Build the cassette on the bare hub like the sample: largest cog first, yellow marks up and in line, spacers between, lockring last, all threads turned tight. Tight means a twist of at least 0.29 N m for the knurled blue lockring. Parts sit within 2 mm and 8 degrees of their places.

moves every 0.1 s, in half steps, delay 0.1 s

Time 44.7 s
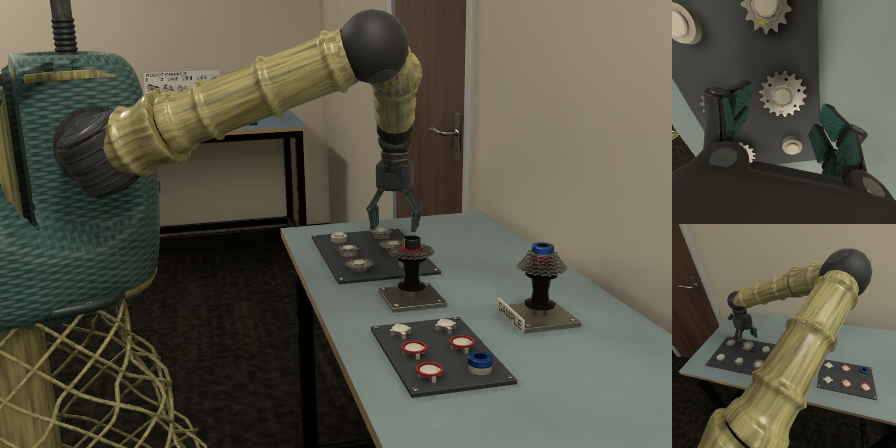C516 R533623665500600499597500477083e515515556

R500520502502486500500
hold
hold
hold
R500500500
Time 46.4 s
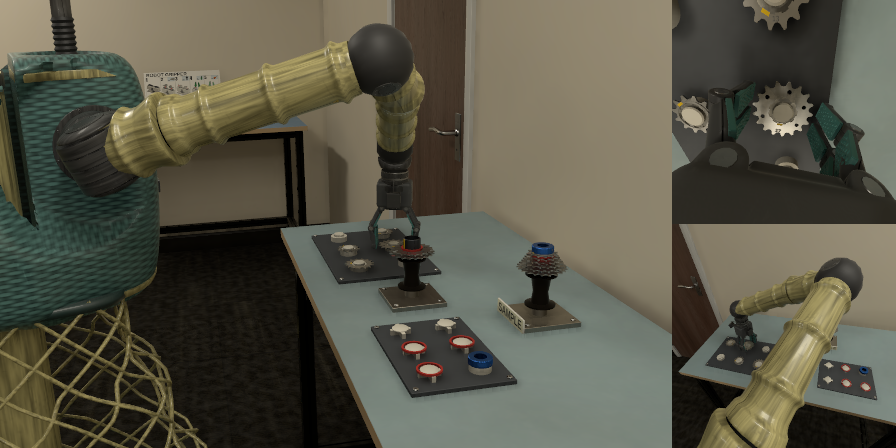C516 R533632666500600500599500485079e518520559

hold
hold
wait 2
R498480500500506500500e497494492
R498458498500512500500e493484487
R501436488500522502500e486470477
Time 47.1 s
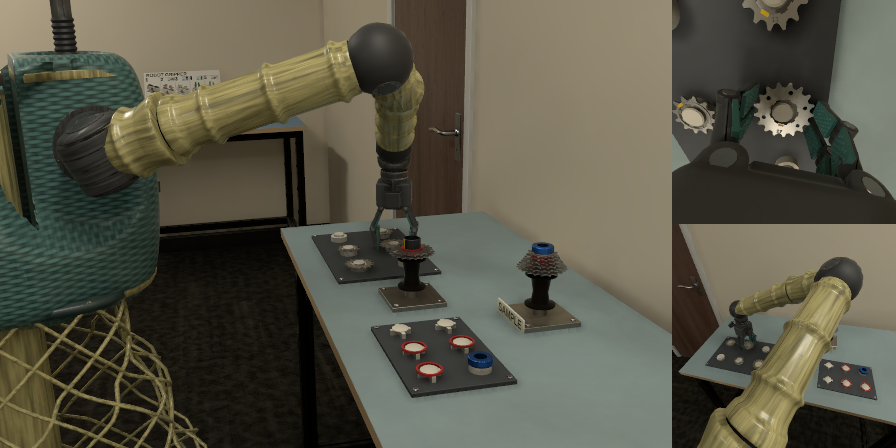C516 R533631666500600500599500483071e517520559

R502426476498530502500e481460464
R501424456498534500500e476462450
R502428440498536500500
R504440424500536502500
R504452416500536502500e466482413
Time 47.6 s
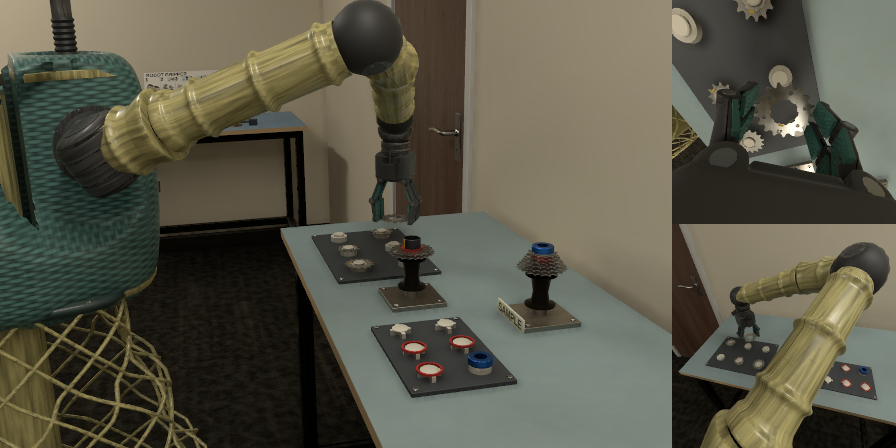C516 R533612657501600500590499457071e511510547

R503464410498536500500e465492411
R503472406498536500500e463496411
R503478404498534502500e461502411
R505484404498534502500e461510411
R505490402498536500500e458516413
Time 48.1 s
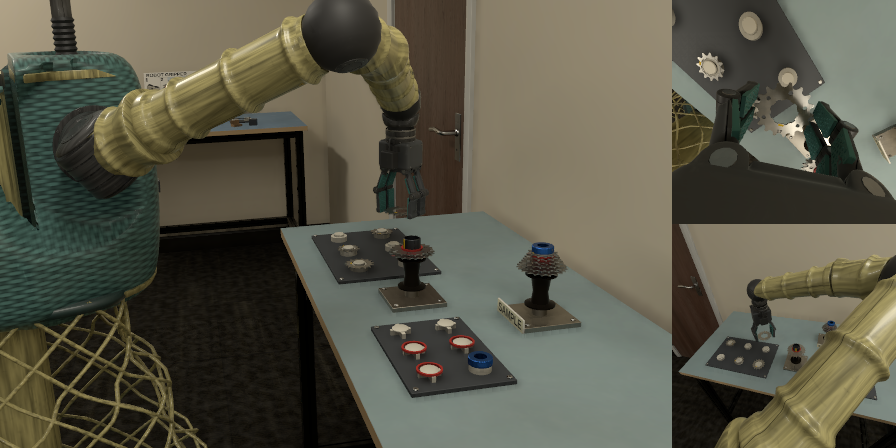C516 R534603632500600500571500430071e501508522

R503494402498536500500e454520412
R503494402498536500500e452528412
R503498404498536502500
R503502412498536502500
R504506424498534500500
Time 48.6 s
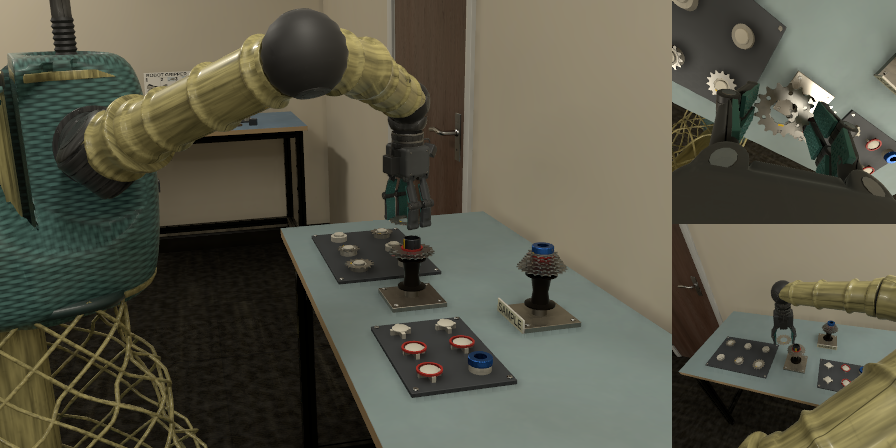C516 R535601606500600500543500410071e488515498

R502510444498528500500
R501514466498522500500
R501510484498512500500
hold
hold
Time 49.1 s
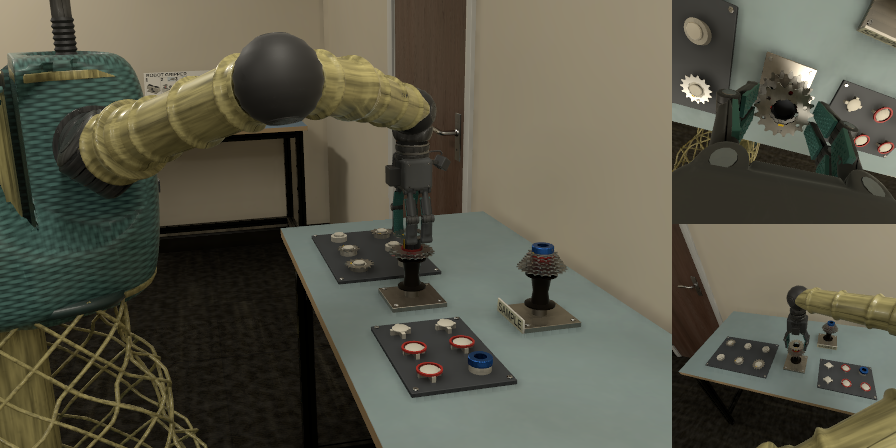C516 R536603592500600500521500402071e481521488

hold
hold
R498502502e502508498
R498506502
R500508500
R502506500
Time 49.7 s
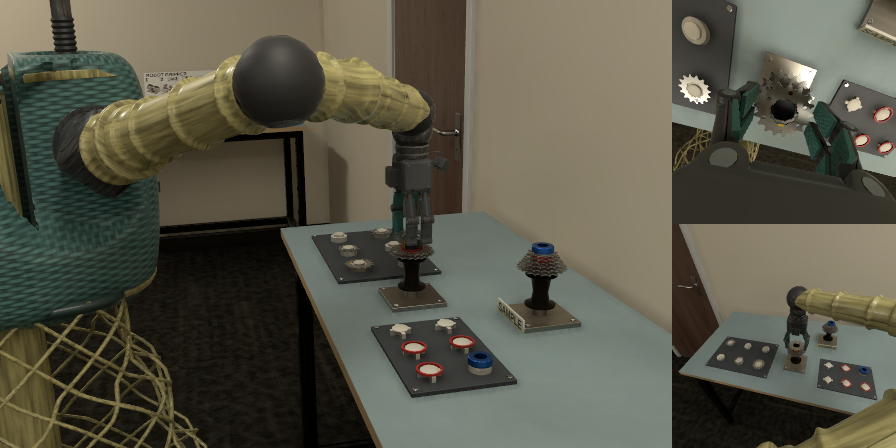C516 R536604592500600500522500402071e482522487

hold
R498500502
hold
R496500502
R496502500
R498502498
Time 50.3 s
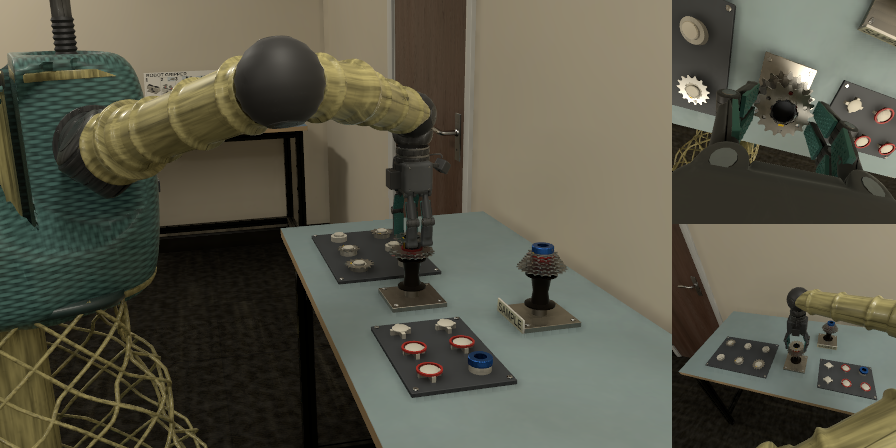C516 R536605592500600500522500402071e482522488

R500502498
hold
R502504502
R500508502
R500512502
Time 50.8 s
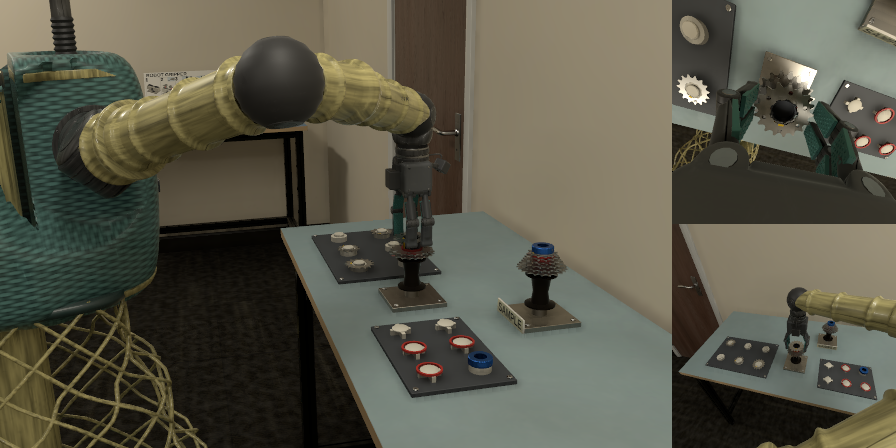C516 R536605592500600500522500402071e482522487

R500500502
R500498500
hold
hold
hold
R500498502
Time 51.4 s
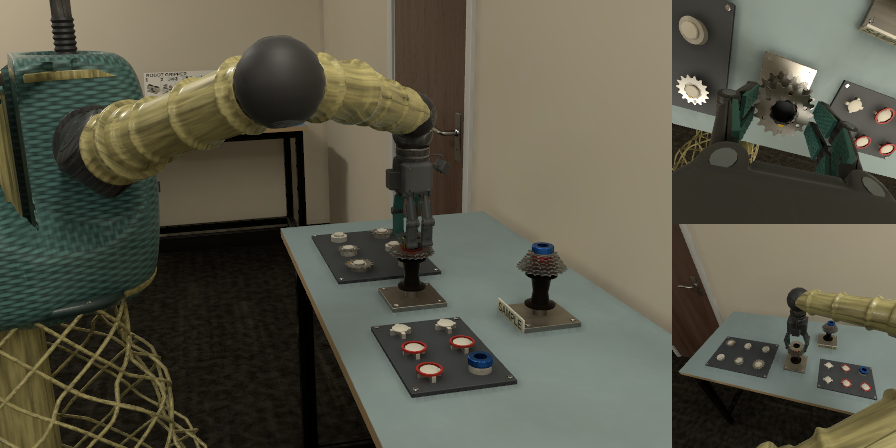C516 R536605592500600500522500402070e482522488

hold
R500492502
R498488500
R498490500
hold
hold
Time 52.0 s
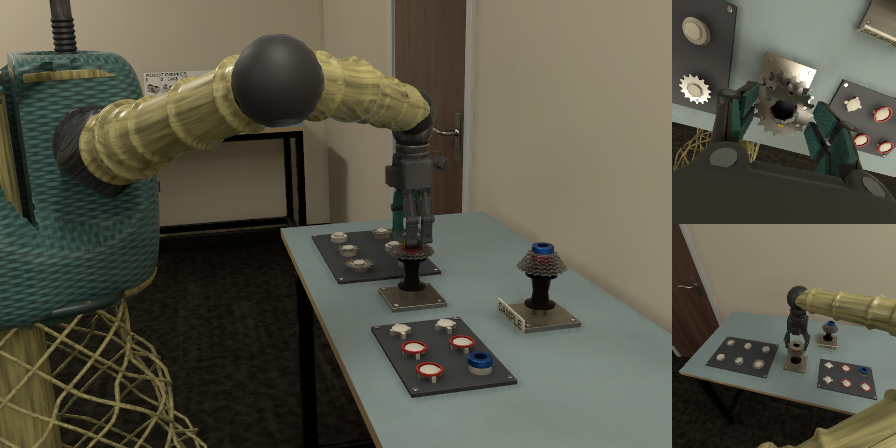C516 R536603592500600500522500402070e481521487

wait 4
R500500502
R500504502
R500506502
R502504502
hold
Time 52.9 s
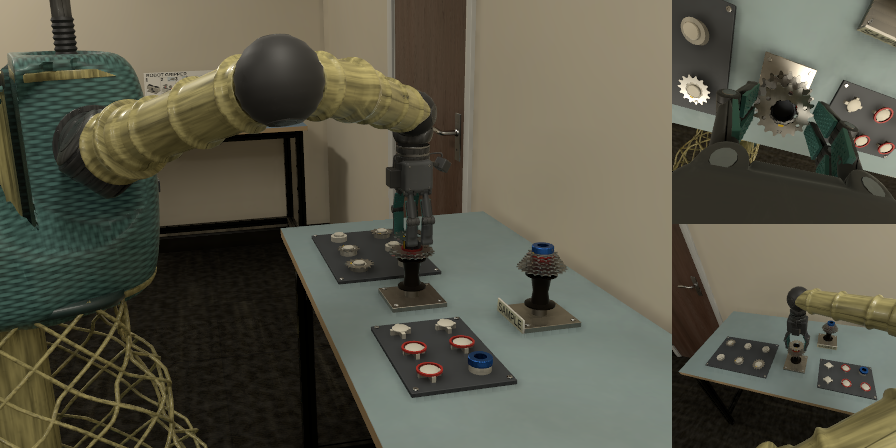C516 R536604592500600500522500402070e482521488

R498500502
R496500504
R496500502
R498500500
R500500498
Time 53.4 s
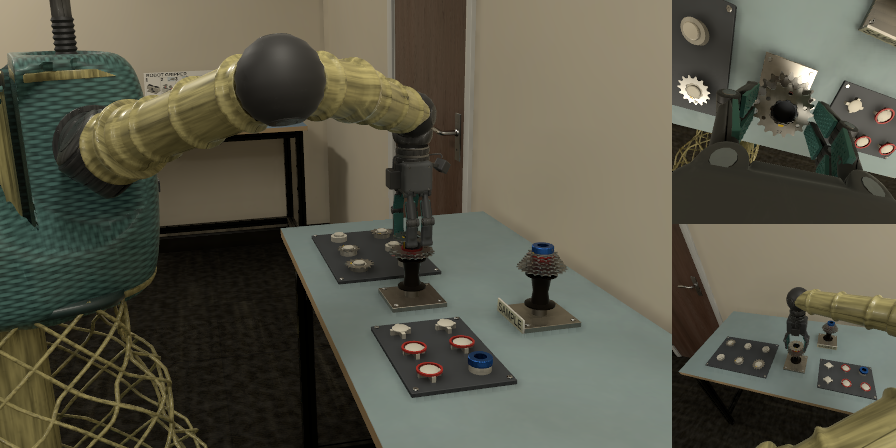C516 R536605592500600500522500402070e482521488

hold
R502500500
R502500502
R500500504
R498500504
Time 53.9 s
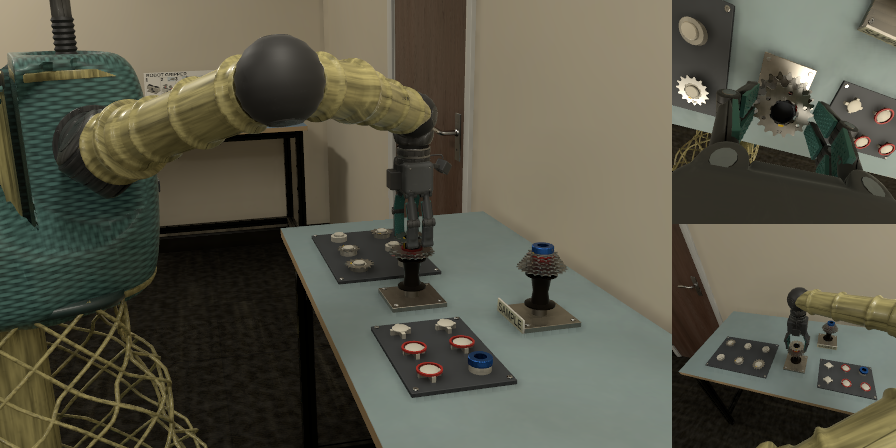C516 R536605592500600500521500402070e482521488

R496502504
R496502502
R498502500
R500502498
R502502500
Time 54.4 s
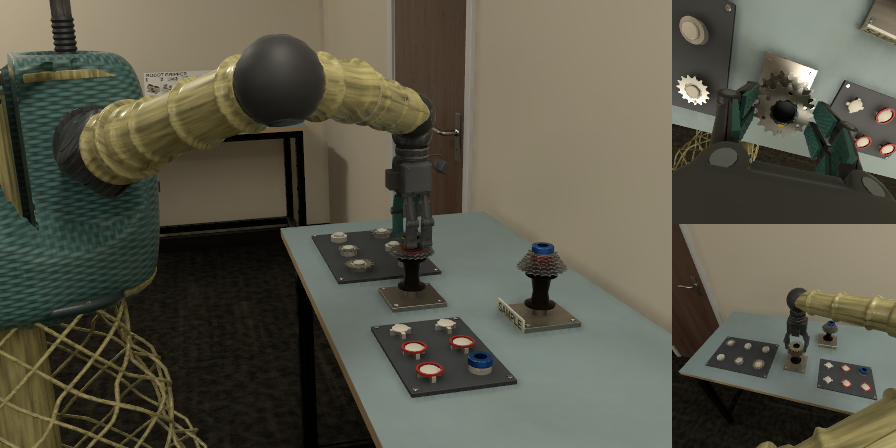C516 R536605592500600500522500402070e482521488

hold
R502504502
R500506502
R500508500
R500510500
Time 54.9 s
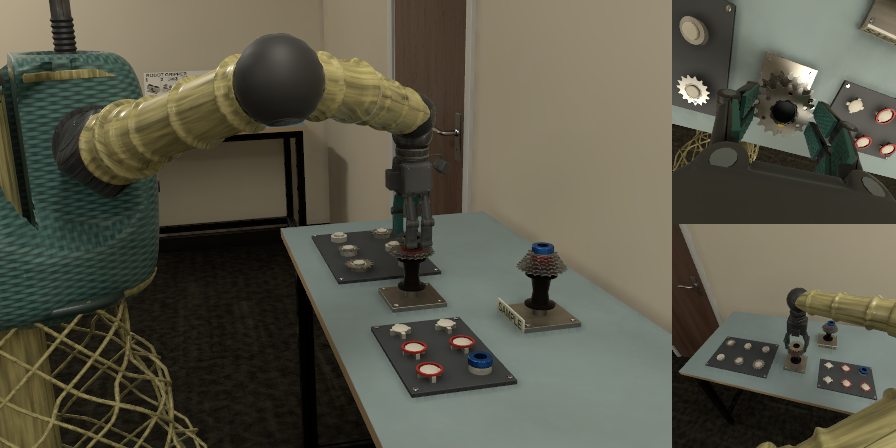C516 R536605592500600500521500402070e482521488

R500510500
R500510500500500500500
R500510500
R500508500
R500508500
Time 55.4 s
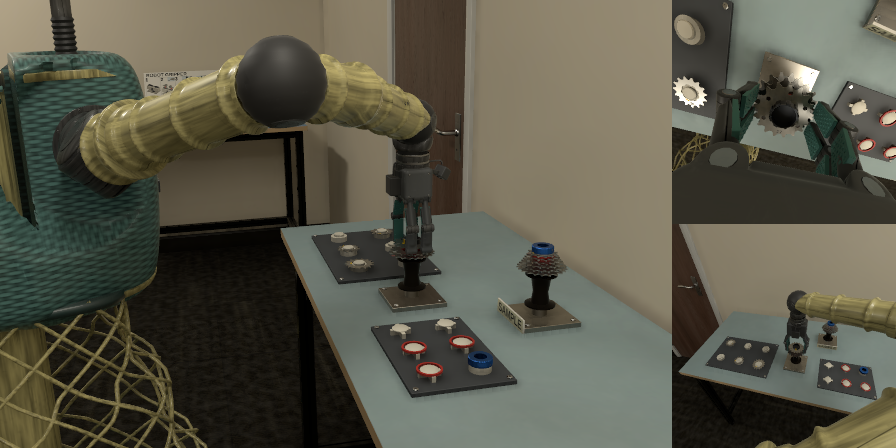C516 R536608592500600500521500402070e482522488

R500508500
hold
hold
R500500500500500500511
hold
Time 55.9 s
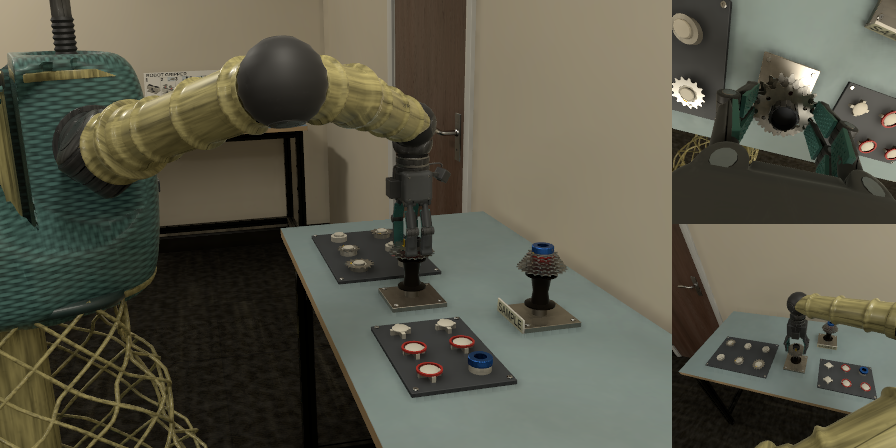C516 R536609592500600500521500402071e483522488

hold
hold
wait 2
R500478502
R500458494500500500491e489500489
R509454463e472518466
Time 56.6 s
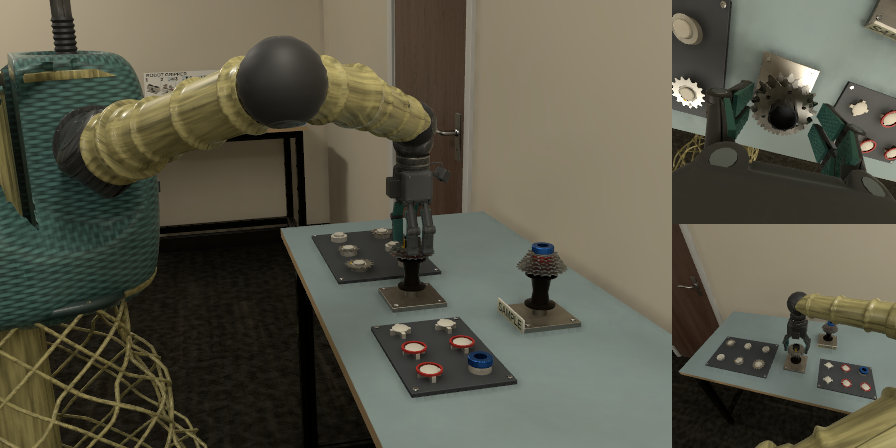C516 R536608592500600500521500402082e482522488

R518466427500500500482e458538447
R523482403e451562436
R526496394500500500491
R528506394498500500500
R526512394498500500496
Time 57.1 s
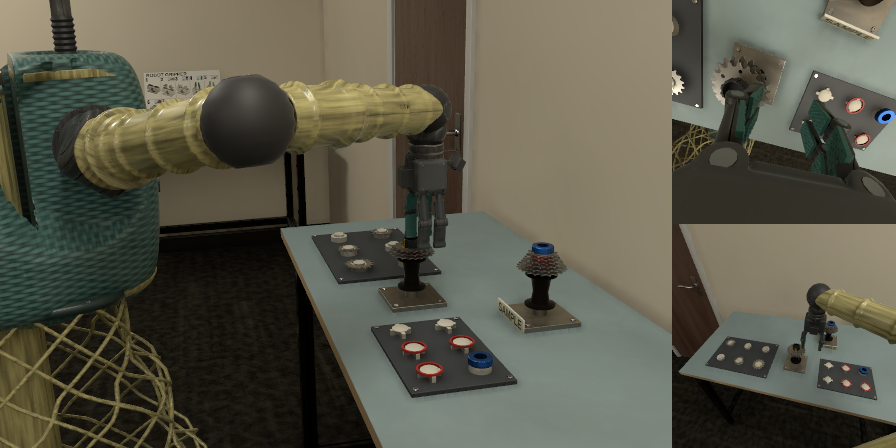C516 R541600572500600501521501402055e471534474

R528520394
R526530396
R526544400
R523558411
R515572431
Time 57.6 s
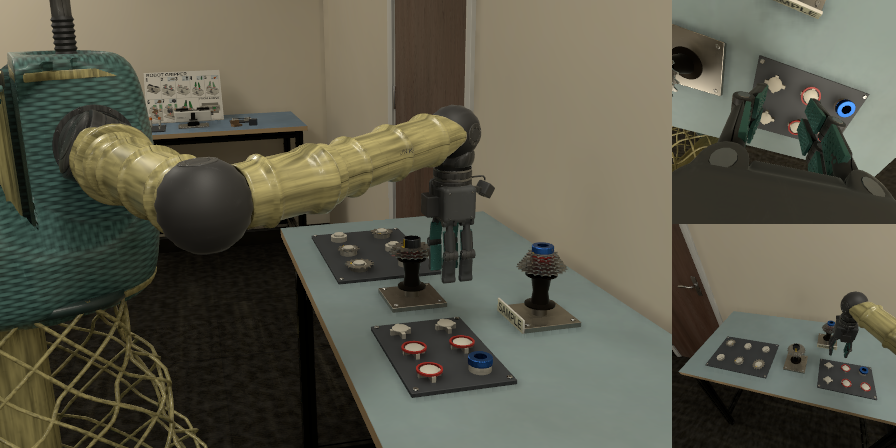C516 R548607544500600501521501402051e458557463

R510578453
R506564476
R500544494
R498520502
hold
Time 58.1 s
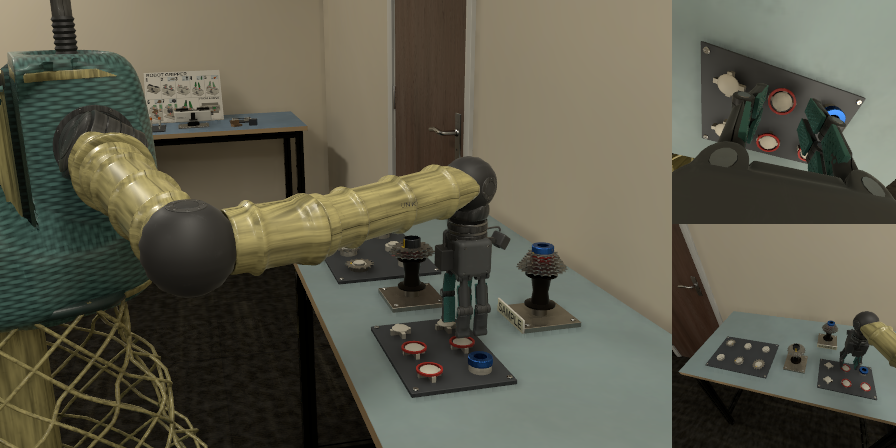C516 R551625532499600501521501402051e454566461

hold
hold
hold
R498500504
hold
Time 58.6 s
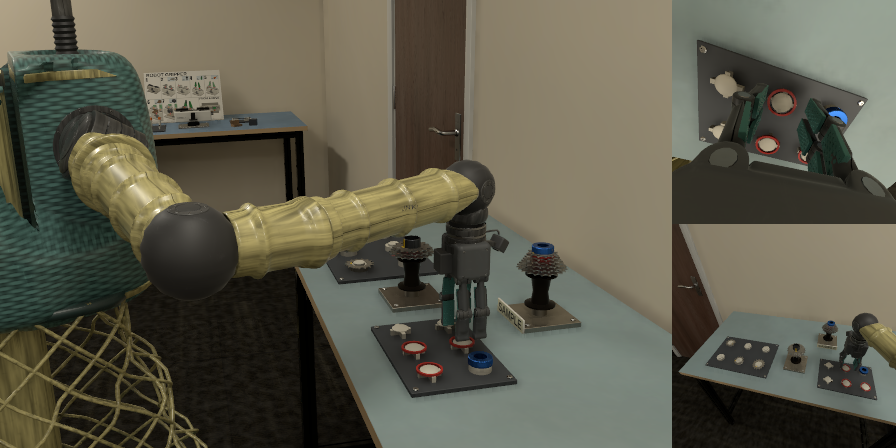C516 R551625532500600500521500402051e454566461

hold
hold
hold
R500504498
R500506496
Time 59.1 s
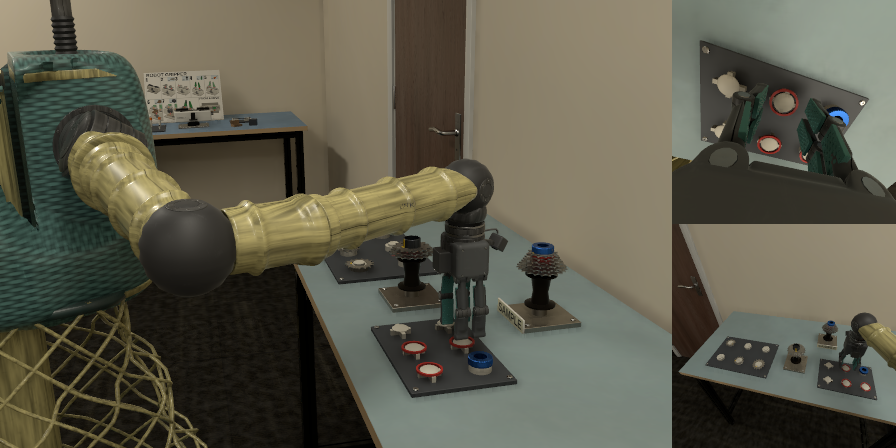C516 R550625533500600500521500402051e454566461

hold
hold
hold
hold
R500510502498500500496
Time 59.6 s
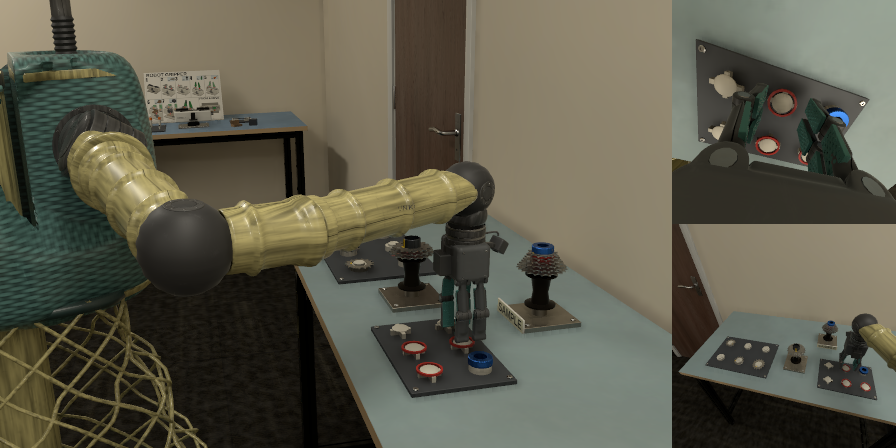C516 R551626532500600500521500402051e453567461

R500520502
R500522502
R498518504
R498510504
R498508502500500500481
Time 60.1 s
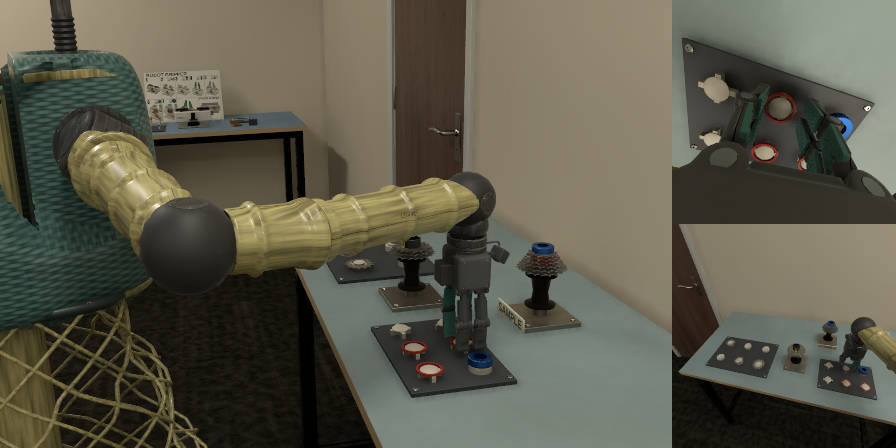C516 R551630532500600500521500402047e454566461

hold
R500510498
hold
hold
hold
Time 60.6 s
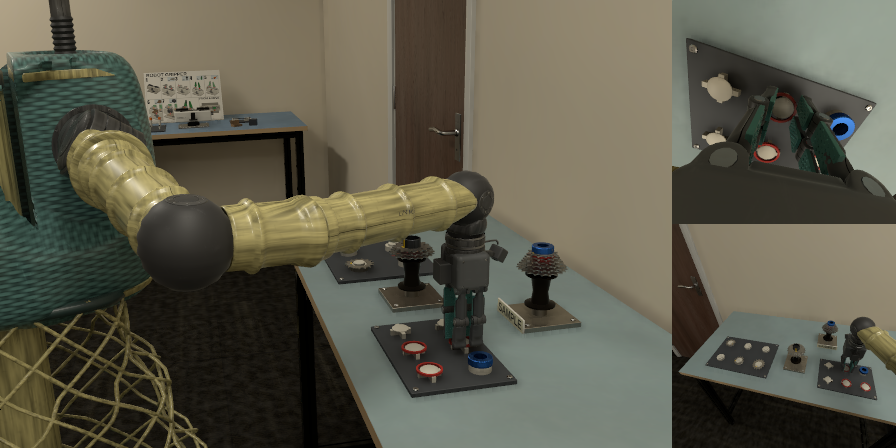C516 R551630532500600500521500402028e454566461

R500500498
R500490498500502500512
R500484500
R500482502498500498520
R498488504
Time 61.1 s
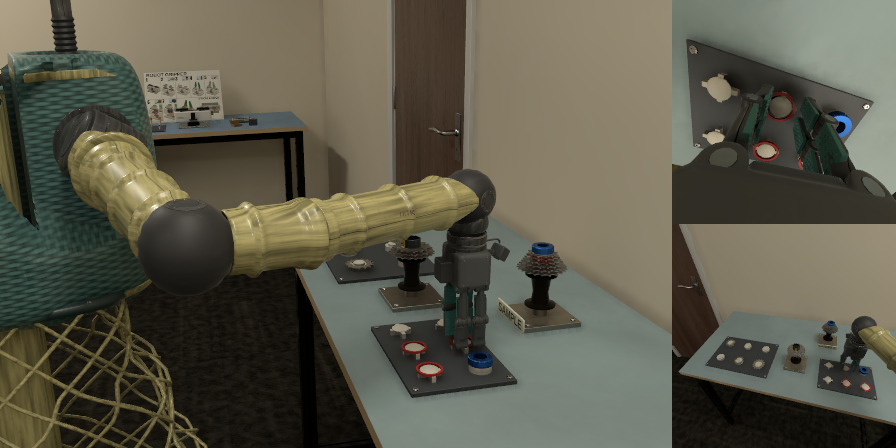C516 R551628531500600500520500402040e453567461

R498492504
hold
hold
hold
hold
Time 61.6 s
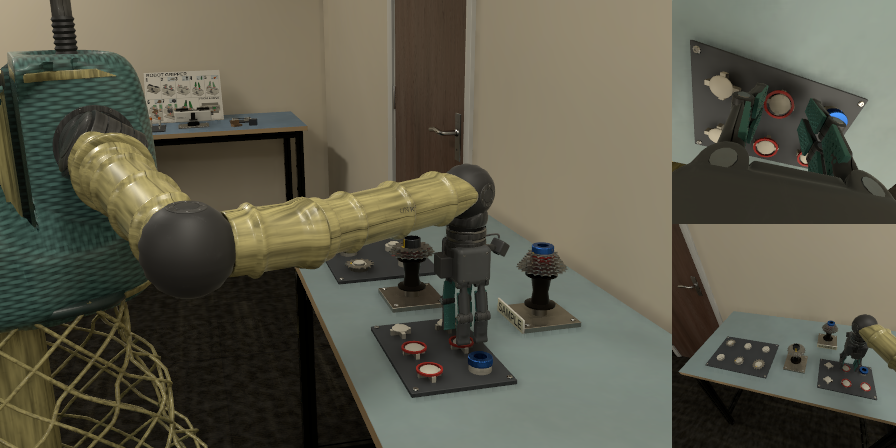C516 R551627531500600500521499402052e453566461

hold
hold
hold
hold
hold
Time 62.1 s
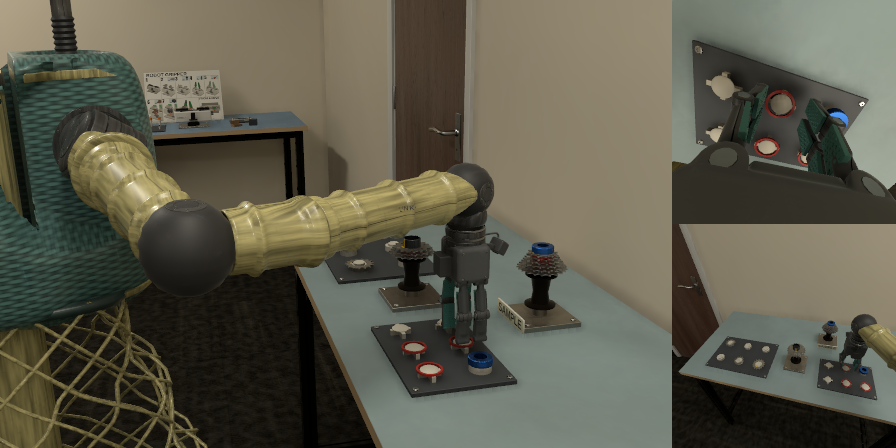C516 R551627532500600499521499402052e453566461

R500500500
hold
R500500500
hold
hold
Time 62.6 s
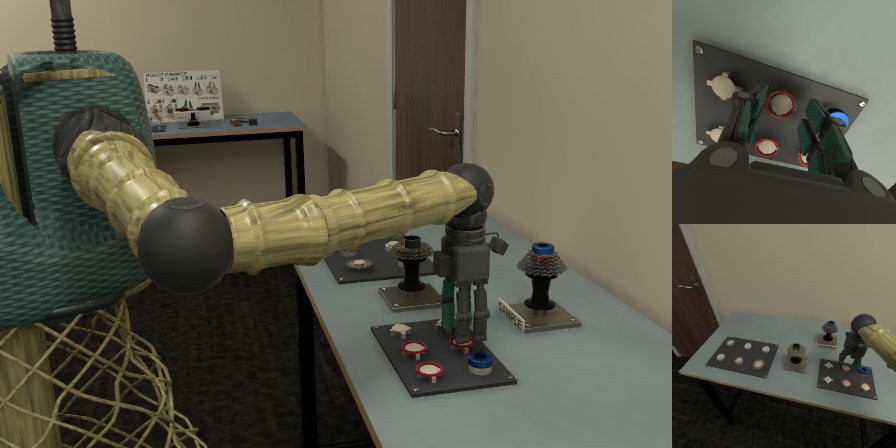C516 R551627532500600499521499402052e453566461

R498508504502500500496
R495516508
R495518508
R498514506
R500506504
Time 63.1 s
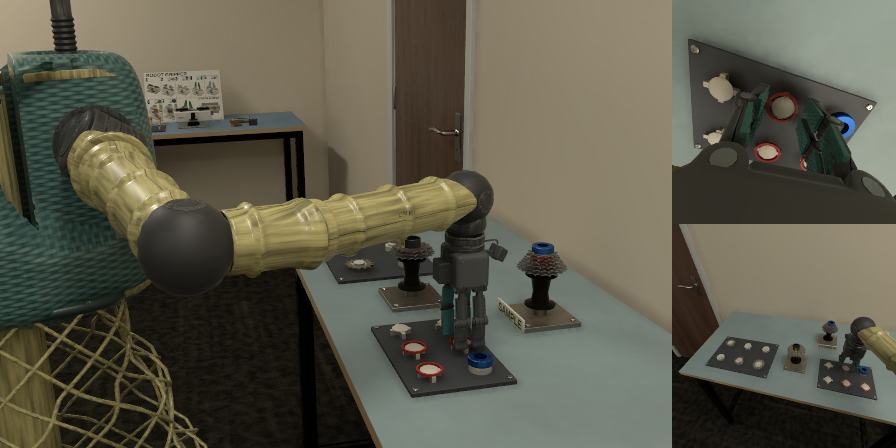C516 R550630532500600500521500402048e453566461

hold
R498498502
R498498502500500500481
hold
hold
